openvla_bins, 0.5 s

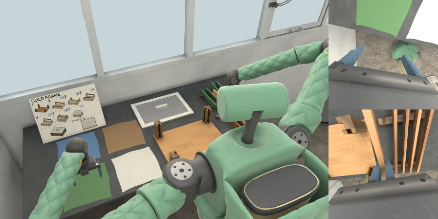R 415 -28 1645, 2 77 63, 88 -32 36, 12. L -357 320 1204, 2 77 63, 92 -26 28, 110. Base. Camera 1235, -3 -77 -63

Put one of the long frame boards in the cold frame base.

77 127 125 127 77 86 0 127 128 129 128 128 128 255 128 128 128
